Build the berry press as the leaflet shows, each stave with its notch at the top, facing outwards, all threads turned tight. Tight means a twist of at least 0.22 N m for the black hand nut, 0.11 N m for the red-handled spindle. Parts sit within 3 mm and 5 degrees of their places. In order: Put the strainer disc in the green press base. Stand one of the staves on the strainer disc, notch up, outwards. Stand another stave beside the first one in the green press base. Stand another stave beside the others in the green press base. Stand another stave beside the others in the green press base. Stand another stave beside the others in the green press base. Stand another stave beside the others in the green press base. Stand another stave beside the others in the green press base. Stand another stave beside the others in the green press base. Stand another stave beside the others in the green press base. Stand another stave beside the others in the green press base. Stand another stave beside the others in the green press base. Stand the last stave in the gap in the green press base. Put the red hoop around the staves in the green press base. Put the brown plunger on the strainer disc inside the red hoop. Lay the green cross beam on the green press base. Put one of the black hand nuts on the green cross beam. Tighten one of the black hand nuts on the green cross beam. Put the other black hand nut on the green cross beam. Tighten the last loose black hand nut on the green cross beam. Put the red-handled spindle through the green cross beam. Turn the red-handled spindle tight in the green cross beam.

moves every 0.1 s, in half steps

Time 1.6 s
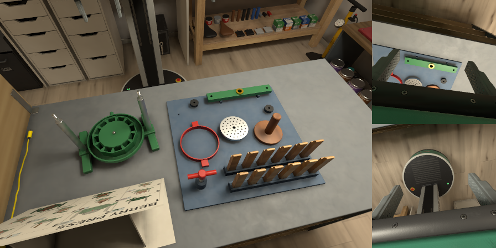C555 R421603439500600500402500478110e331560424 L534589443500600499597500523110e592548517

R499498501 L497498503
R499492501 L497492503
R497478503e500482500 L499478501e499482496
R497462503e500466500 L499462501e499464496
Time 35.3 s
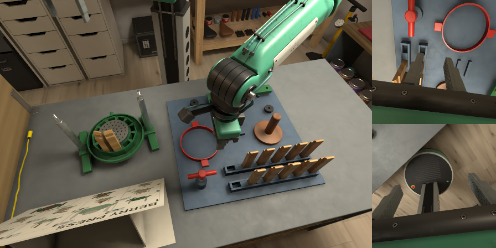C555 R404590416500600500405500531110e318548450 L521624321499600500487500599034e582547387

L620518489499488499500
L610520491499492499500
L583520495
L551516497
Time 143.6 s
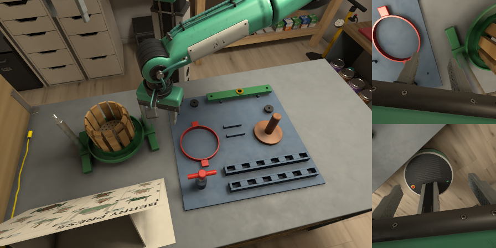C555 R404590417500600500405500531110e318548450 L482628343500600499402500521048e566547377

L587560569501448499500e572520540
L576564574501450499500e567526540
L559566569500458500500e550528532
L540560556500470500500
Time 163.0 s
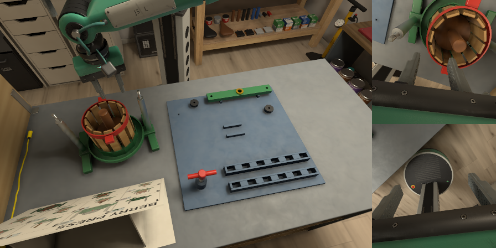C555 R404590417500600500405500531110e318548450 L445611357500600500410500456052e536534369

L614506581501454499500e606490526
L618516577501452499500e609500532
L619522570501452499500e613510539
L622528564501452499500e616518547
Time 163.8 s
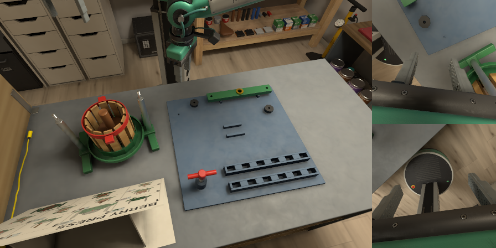C555 R404590416500600500405500531110e318548450 L497622384499600500461500408052e586540392

L621544540500452497500
L621548537500452497500
L622552533499454499500
L618554532500454500500
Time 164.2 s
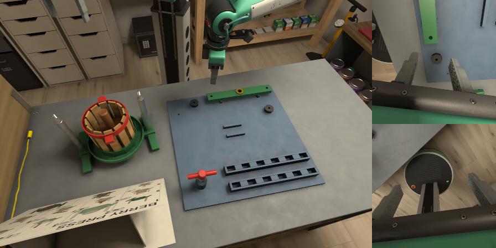C555 R404590416500600500405500531110e318548450 L524633391500600500495500400052e609551419

L611554530501460499500
L601554529500472497500
L581548523500484497500e526506582
L550534518
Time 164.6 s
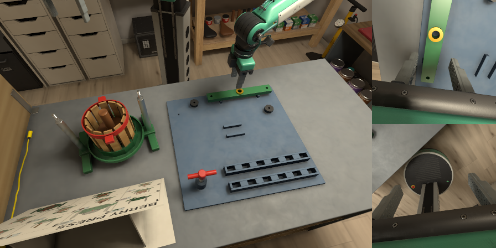C555 R404590417500600500405500531110e318548450 L545645397500600500518500402052e619556444

L528520511
L509506506
hold
hold
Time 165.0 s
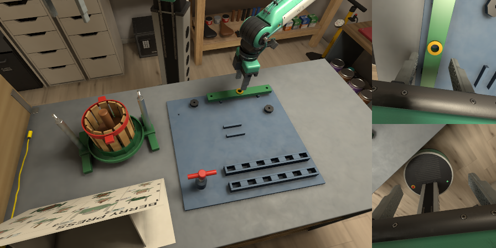C555 R404590416500600500405500531110e318548450 L549648398500600501518501402052e619556448

hold
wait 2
L496498501
hold
L497498503
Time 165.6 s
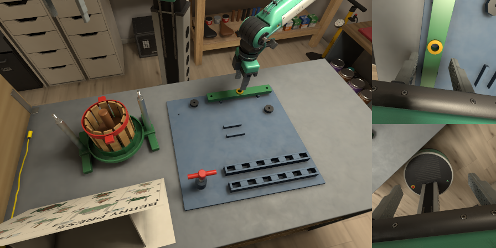C555 R404590416500600500405500531110e318548450 L549648398500600501518501402052e619556447

hold
hold
L506516503
L511536503
L510550501e494494466
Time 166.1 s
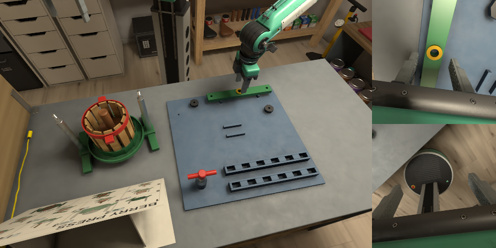C555 R404590417500600500405500531110e318548450 L550653398500600501518501402052e619556446

L506554503e491494455
L500546503e490498462
L499530504e493504473
L500514503e497502486
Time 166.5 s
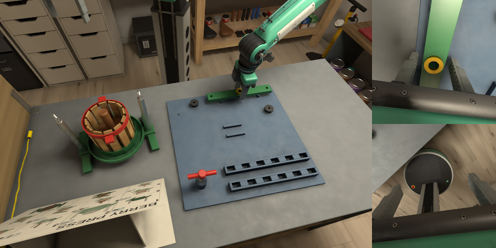C555 R404590416500600500405500531110e318548450 L551662398500600501518501402052e617555439

hold
hold
L499496501499500501474
hold
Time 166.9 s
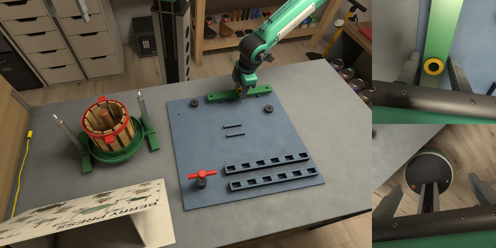C555 R404590416500600500405500531110e318548450 L551662398500600500518500402037e617555439

L499498501
hold
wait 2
L497478503
L493454501
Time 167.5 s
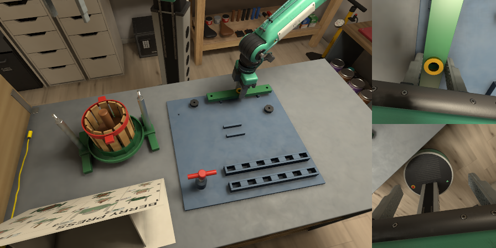C555 R404590416500600500405500531110e318548450 L551661398500600500518500402036e618555440

L470430502
L443416500
L415412495499498499500
L398416490
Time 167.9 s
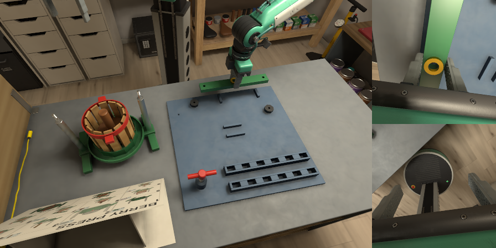C555 R404590417500600500405500531110e318548450 L540645398500600500519500402036e617555437

L388420483500496500500
L385424477501494501500
L387428470500494500500e428484368
L388432466500496500500
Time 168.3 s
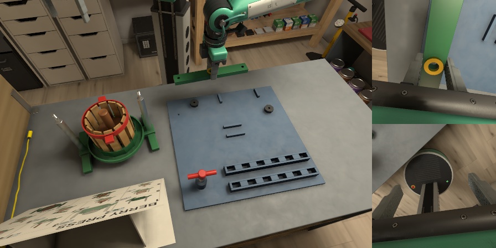C555 R404590416500600500405500531110e318548450 L516629392500600500522500403036e605554411

L388436460500496500500
L385440457499494501500
L384442450499494501500
L388446446500494500500e390466418
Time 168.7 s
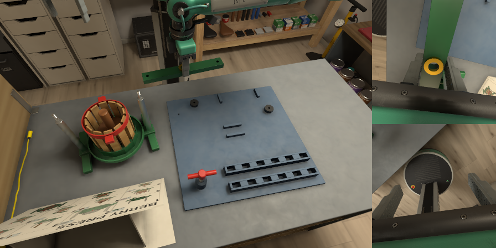C555 R404590416500600500405500531110e318548450 L491616383501600500527500404036e583549388

L391450440499494501500
L389452436499494501500
L389460433499494501500
L389466427499494501500e386484456
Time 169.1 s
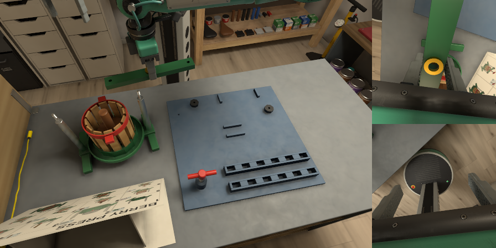C555 R404590416500600500405500531110e318548450 L467607369501600501531500405036e560543375

L389474425499496501500e389488464
L392482425499496501500e388494471
L402498432499496501500e395506478
L413508440e405512485
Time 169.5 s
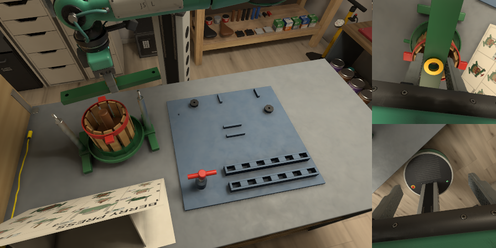C555 R404590416500600500405500531110e318548450 L443604353500600501534501406036e536541368

L437514458
L462514476497500500500
L484508490
hold
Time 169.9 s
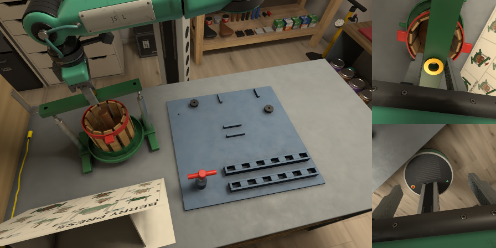C555 R404590416500600500405500531110e318548450 L432607347501600500535500406036e524544367

hold
hold
hold
hold
L504496501
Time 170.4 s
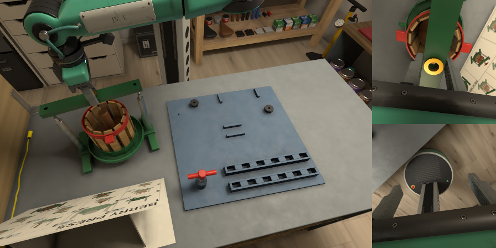C555 R404590416500600500405500531110e318548450 L433607347500600500535500406036e524544367

L507496501
hold
hold
hold
hold
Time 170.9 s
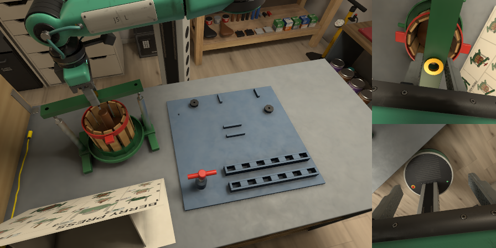C555 R404590416500600500405500531110e318548450 L433607346500600500535500406036e525544367

L503500503
L503504503
L504508504
L503508503
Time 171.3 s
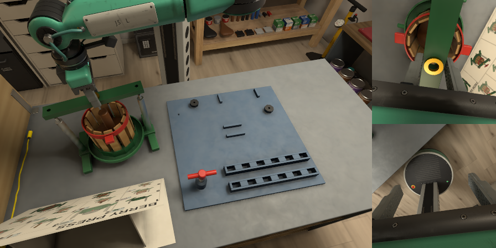C555 R404590416500600500405500531110e318548450 L434609347500600500535500406036e525545367

L503506503
L501506504
L501506504
L501508501
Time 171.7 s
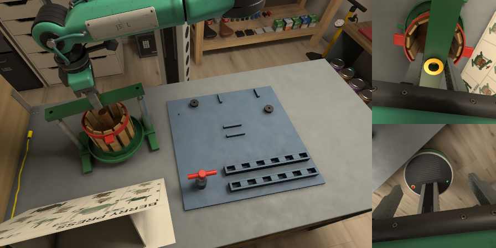C555 R404590416500600500405500531110e318548450 L434611347500600500534500406036e525546367

L501506501
L503506503
L503506503
L501508501
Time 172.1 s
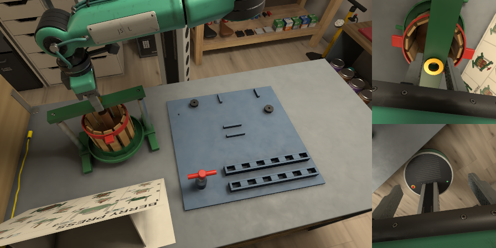C555 R404590416500600500405500531110e318548450 L434614347500600500535500406036e525547367

L501508501
L501508501
L503506503
L503506503
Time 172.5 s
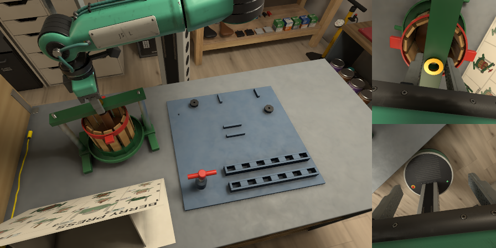C555 R404590416500600500405500531110e318548450 L434616347500600500535500406036e525549367

L501506501
L501506501
hold
L503500503
hold
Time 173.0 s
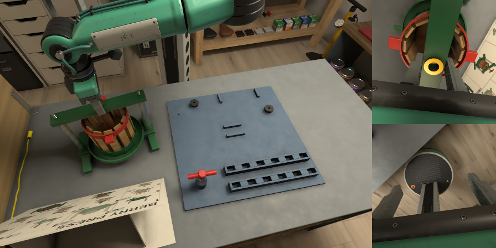C555 R404590416500600500405500531110e318548450 L434617347499600500535500406036e525550367

hold
L501496501500500500500
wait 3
L501498501500500500520
hold
hold
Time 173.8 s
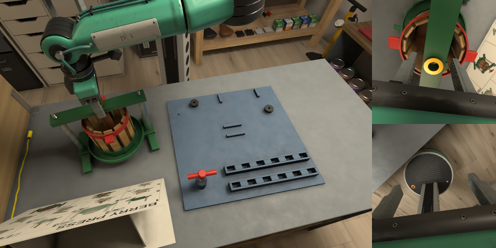C555 R404590417500600500405500531110e318548450 L434617347499600500535500406056e525550367

hold
L503496503
L503478503500500497500
L504456504
L510436510500498500500
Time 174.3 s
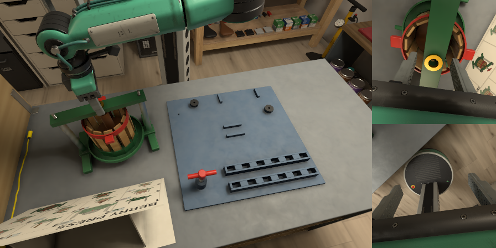C555 R404590416500600500405500531110e318548450 L434613347501600500535500406056e525548367

L526428517500492500500
L553440532500478500500e550466507
L580464547500460500500e581476512
L601496560500442500500e598492518
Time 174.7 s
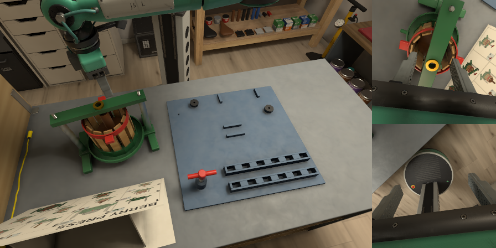C555 R404590417500600500405500531110e318548450 L444601353500600500550500413056e537541369

L612520565500428500500e608506525
L614540567501422499500e611516530
L611554567503420500500e605526536
L602566564501420499500e599530539
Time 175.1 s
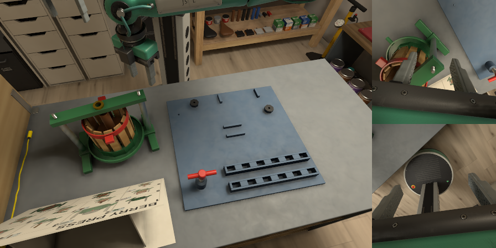C555 R404590417500600500405500531110e318548450 L468609366500600500588500452056e560544375

L598574563501420499500e588536542
L590580557501422499500e581542543
L585586553500422500500e574542545
L578594549500424500500
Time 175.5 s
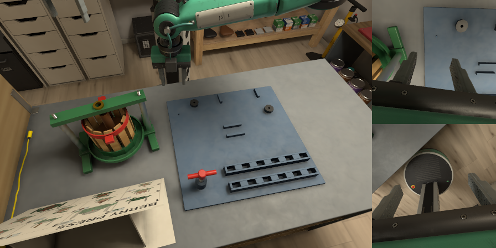C555 R404590417500600500405500531110e318548450 L488627378500600500600500510056e579552385

L573598546501426499500
L560594539501440499500
L547584529499460499500
L531566522499478499500
